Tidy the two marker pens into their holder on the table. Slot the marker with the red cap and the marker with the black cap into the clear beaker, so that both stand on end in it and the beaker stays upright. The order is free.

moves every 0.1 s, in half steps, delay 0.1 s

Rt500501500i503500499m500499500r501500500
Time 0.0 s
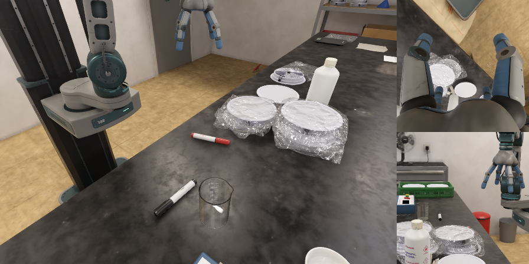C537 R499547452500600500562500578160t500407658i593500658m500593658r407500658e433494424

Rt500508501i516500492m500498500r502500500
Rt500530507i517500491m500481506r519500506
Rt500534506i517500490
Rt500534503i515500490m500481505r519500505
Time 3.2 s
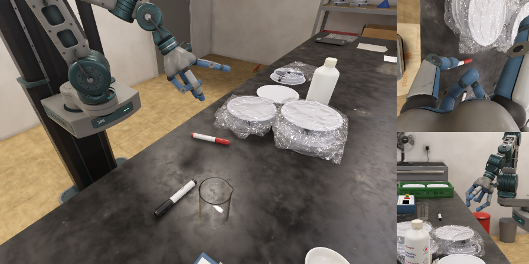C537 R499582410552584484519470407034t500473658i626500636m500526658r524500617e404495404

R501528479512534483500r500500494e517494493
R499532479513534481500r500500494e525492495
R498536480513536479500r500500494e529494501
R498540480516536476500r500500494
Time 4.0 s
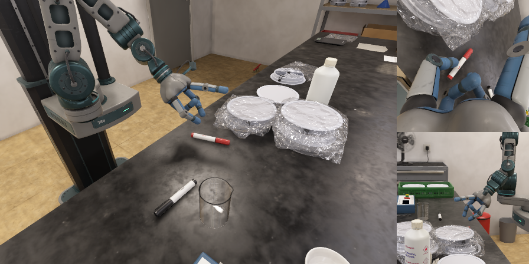C537 R499596402564572473469492405034t500473658i626500636m500526658r524500603e415494407

R501518498503506497500e511512512
R498506499r500500498
Rr500500499
hold
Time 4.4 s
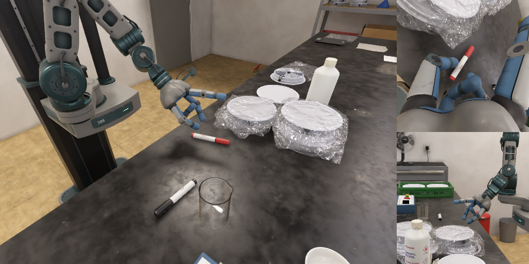C537 R499600402565571471464495407034t500473658i626500636m500526658r524500599e419496410

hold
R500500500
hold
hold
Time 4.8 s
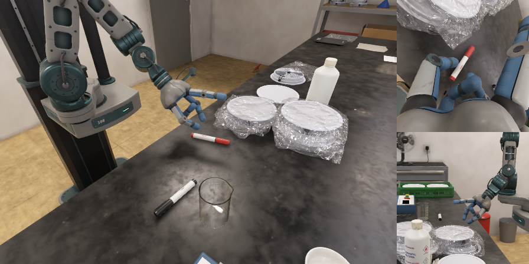C537 R500600402565571471465495407034t500473658i626500636m500526658r524500599e419496410

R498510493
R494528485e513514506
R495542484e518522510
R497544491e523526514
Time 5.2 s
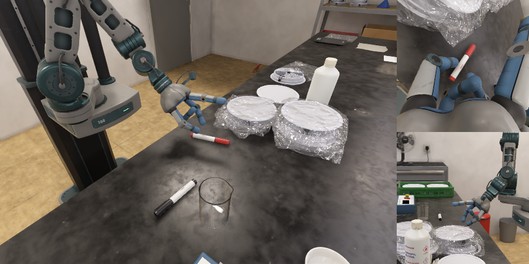C537 R499604400564571471464494407034t500473658i626500636m500526658r524500598e421498411

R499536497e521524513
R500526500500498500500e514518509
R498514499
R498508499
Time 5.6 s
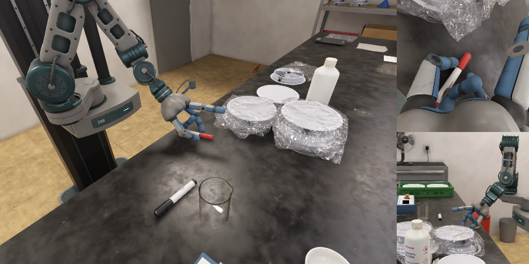C537 R499610399565571471465494407034t500473658i626500636m500526658r524500597e425502414

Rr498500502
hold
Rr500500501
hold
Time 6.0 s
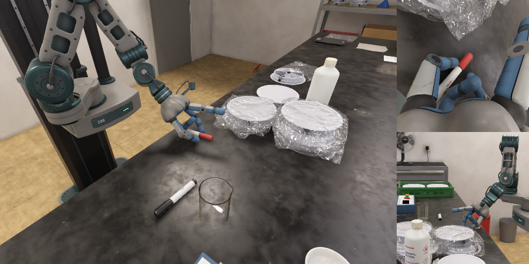C537 R499611399565571472465495406033t500474658i626500636m500526658r523500599e425503414

Rr501500500
R500488500t500499500r500500499
R498470499e465488484
R492454506500502500500e449482483
R481448513500504500500
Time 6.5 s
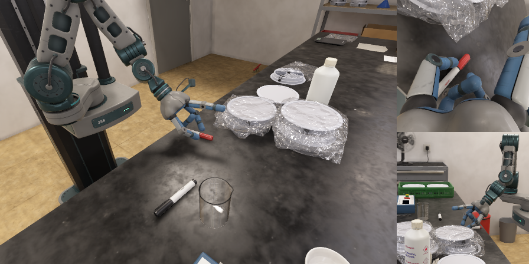C537 R498606400565571471465495407034t500473658i626500636m500526658r523500598e419501411

R467460525500508500500t500501500
R453482533500514500500
R453506535500514500500
R463528528500510500500
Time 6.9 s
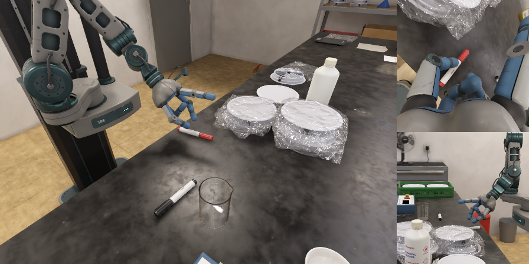C537 R489601406562571467458495410033t500474658i626500636m500526658r523500598e412498414

R478542516
R489542507e515524530
R497534503e512522521
R497526501e510516514
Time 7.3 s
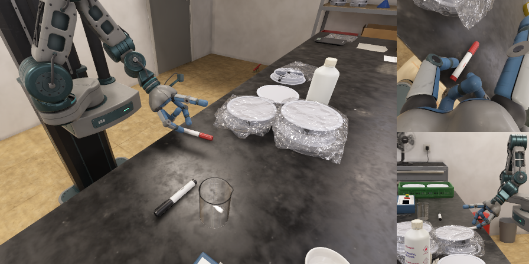C537 R486609408562571465456495411033t500474658i626500636m500526658r523500598e415503420

R501516503
R500506500
Rt500499500
hold
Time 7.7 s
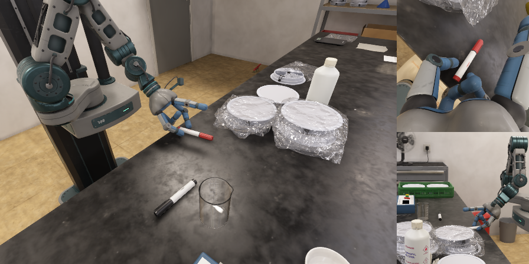C537 R486611408562571466456495410033t500474657i626500636m500526658r523500598e416504422

Rt500499500
Rt500499500
Rm500498500
Rt500504500m500493501
Rt500512501m500493501
Rm500493501
Rt500508500m500490499
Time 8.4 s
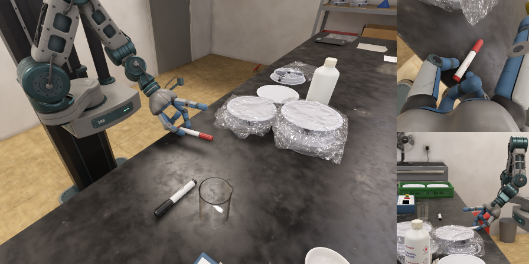C537 R486611408562571466456495410020t500481658i626500636m500520659r523500598e416504421

Rm500489497
Rm500488496
Rm500487495
Rm500489495
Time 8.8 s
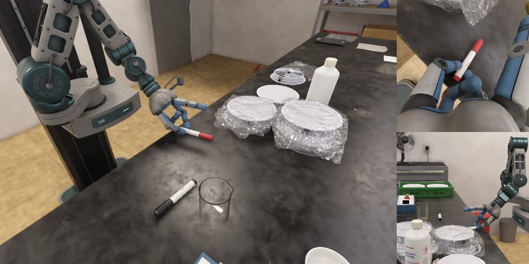C537 R486611408562571466456495410011t500484659i626500636m500514659r523500598e416504421

Rt500503499
Rm500491496
hold
Rt500504498
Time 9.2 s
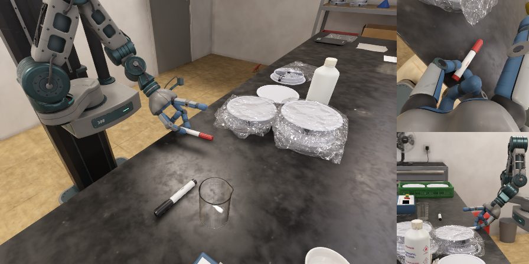C537 R486611408562571465456495410011t500483659i626500636m500513659r523500598e416504421

Rt500501499m500495498
Rt500490498m500507500
hold
Rt500490497m500507500
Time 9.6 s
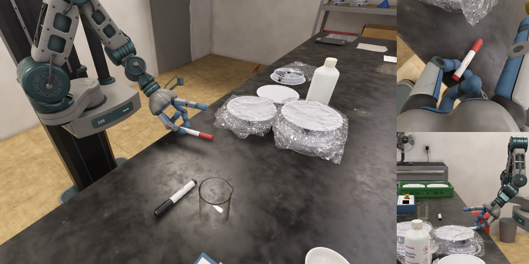C537 R486611408562571466456495410018t500478658i626500636m500516658r523500598e416504421

Rt500489497m500509500
Rt500494500m500506500
Rt500501502
Rt500505502m500502499
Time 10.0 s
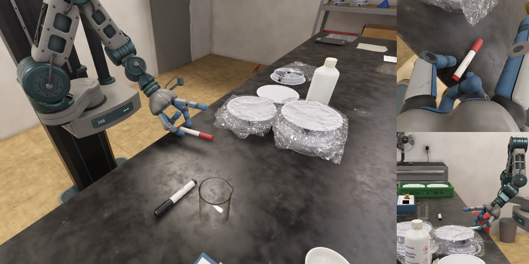C537 R486611408562571466456495410038t500468656i626500636m500525659r523500598e416504421

Rt500505501
Rt500506501
hold
Rt500504500
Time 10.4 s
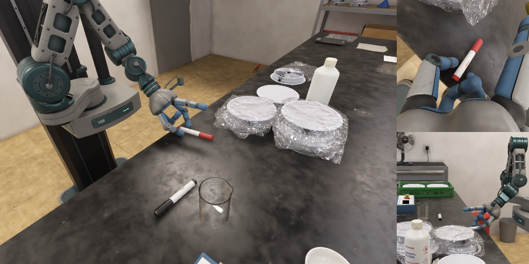C537 R486611408562571466456495410032t500474658i626500636m500526658r523500598e416504421

Rt500501500
Rt500499499
R500488500t500496499
R500470500t500494499
R502454507t500498500
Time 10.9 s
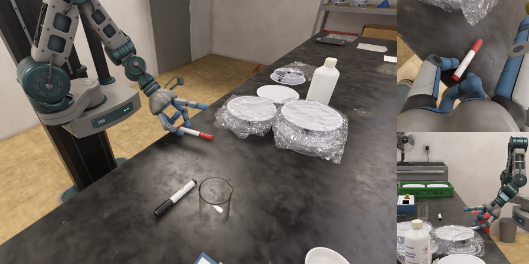C537 R486610408562571466456495410032t500475657i626500636m500526658r523500598e416503421

R508446515
R509456518t500502501
hold
Rt500501500
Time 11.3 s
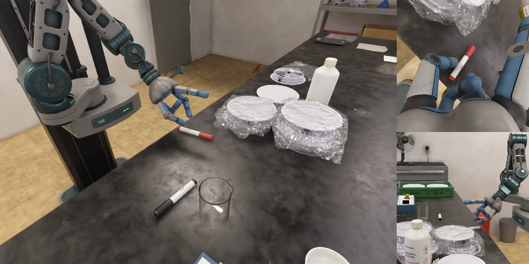C537 R487600411562571466456495410034t500473657i626500636m500526658r523500598e410499416

R502500501
hold
hold
R499504497
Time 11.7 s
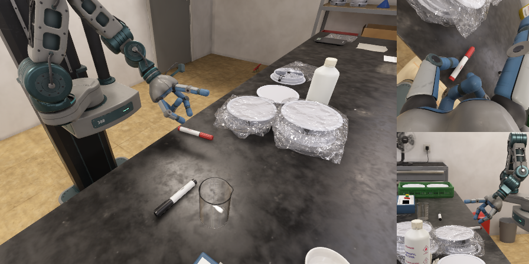C537 R487600411562571466456495410033t500474657i626500636m500526658r523500598e410499416

R496518492500502500500
R496536488500504500500
R497544491
R497540495
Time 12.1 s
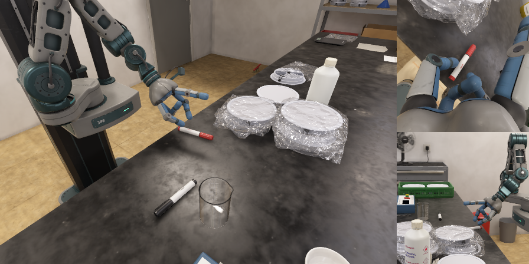C537 R487604410561571465455495411033t500474657i626500636m500526658r523500598e412501418

R498530499
R500522500
R500512500
hold
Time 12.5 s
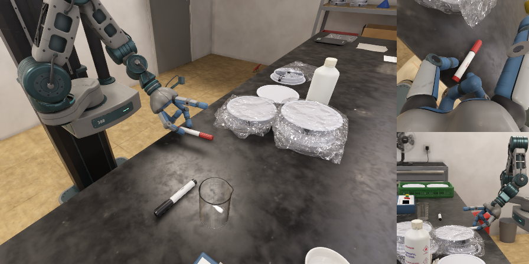C537 R487611409561571464454495411033t500474657i626500636m500526658r523500598e417504422

hold
Rt500508500m500493501
hold
Rt500511500m500493501
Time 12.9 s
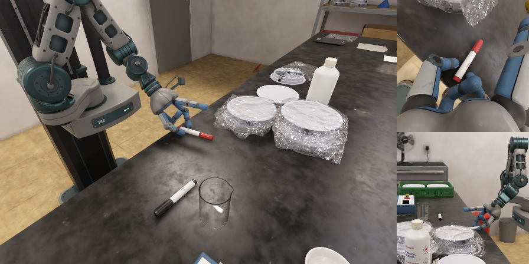C537 R487611409561571464454495411023t500480658i626500636m500521658r523500598e417504422

Rt500504500m500491499
Rt500501500m500489497
Rt500498500m500488496
Rt500498499m500488495
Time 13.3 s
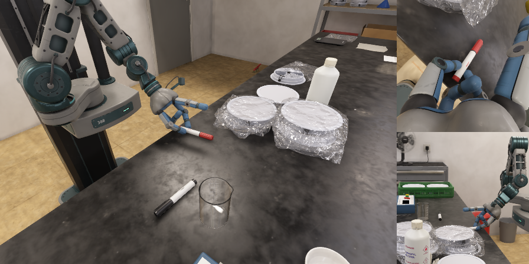C537 R487611409561571464454495411013t500482658i626500636m500514658r523500598e417504422

Rt500499499m500487495
Rt500501498m500487494
Rt500505497m500486493
Rt500509497m500485491
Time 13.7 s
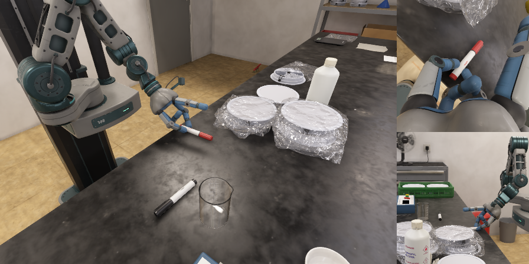C537 R487611409561571464454495411011t500477658i626500636m500507656r523500598e417504422

Rt500514496m500485490
R500496500
R501476498t500505499m500497498
R502450492497498501500t500507497m500494496
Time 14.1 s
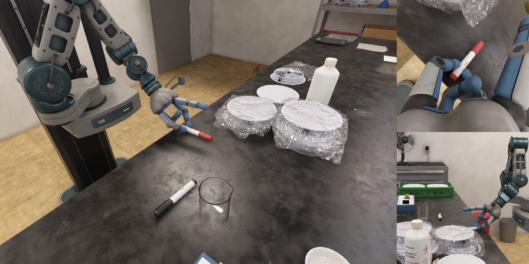C537 R487610409561571464454495411010t500480659i626500636m500509657r523500598e417504422

R504430480492490510500t500509496m500491494
R509420471487480521500t500511495m500487492
R513422460482470530500t500512494m500484490
R515430454477462537500t500512493
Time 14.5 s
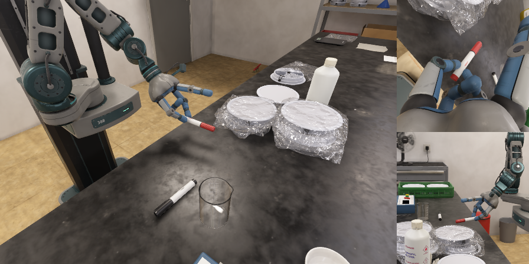C537 R488595405557575466465485408010t500481658i626500636m500510657r523500598e408497411

R517436447476458541500
R521440442474456542500
R522444432473456544500
R524448428473454544500
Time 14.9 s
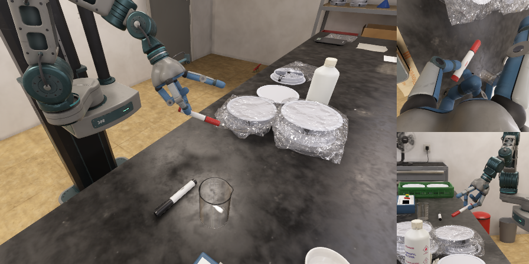C537 R492581391541585467508461408009t500482657i626500636m500510657r523500598e403494401

R526454422473454544500
R526458420471456543500
R527462418472456541500
R527466418472456541500
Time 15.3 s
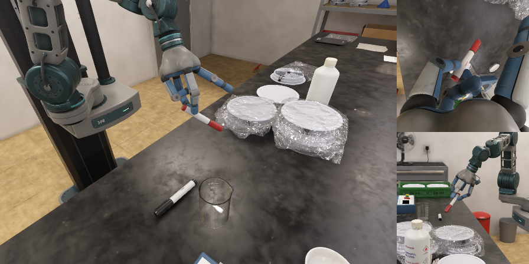C537 R497572374525589462550454426009t500482657i626500636m500510657r523500598e414495401

R527470418472458541500
R527472418472458541500
R527476416472456541500
R526480414471456543500
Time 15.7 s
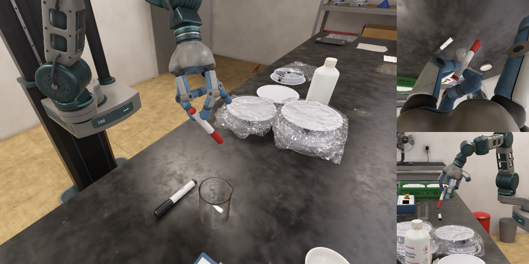C537 R502565355512587451582464456009t500482657i626500636m500510657r523500598e430498401

R529482413469452544500
R529484413467450548500
R526486414468452546500
R524490420469456543500
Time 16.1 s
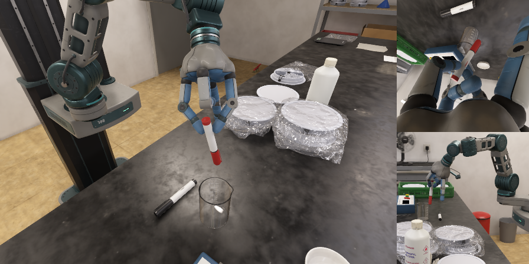C537 R506562339504579439598486489009t500482657i626500636m500510657r523500598e442502401

R521494431477468530500
R516496444486480518500
R511498466491490510500
R505498485
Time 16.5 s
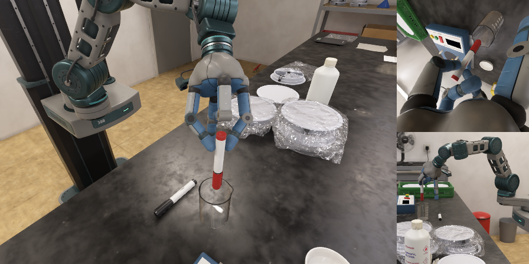C537 R510561324502571430599507510009t500482657i626500636m500510657r523500598e452506398

R503498497498498499500
R501500498498498499500
hold
hold
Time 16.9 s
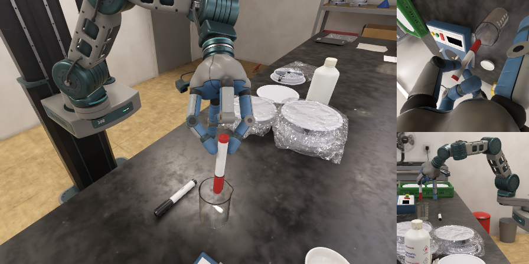C537 R511561323503570429599507511009t500482657i626500636m500510657r523500598e451506398

hold
hold
R496510499504500495500
R492524498509500492500
R490542497506500494500
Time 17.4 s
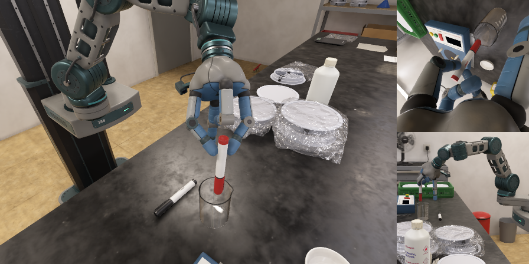C537 R510563323505572431599504511009t500482657i626500636m500510657r523500598e449506397

R496560501504500495500
R499572502e497516484
R498574499
R499566497
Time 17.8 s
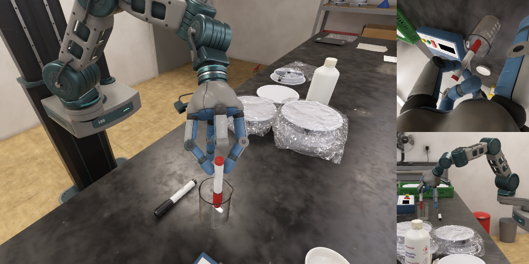C537 R509575323506573432599502511009t500482657i626500636m500510657r523500598e448507395

R502554501
R501538503
R498526499
R500514500
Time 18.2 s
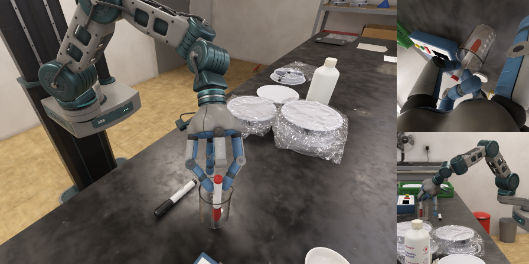C537 R510586323507573432599501511009t500482657i626500636m500510657r523500598e449510393

R500504500
hold
hold
Rt500492500m500507500
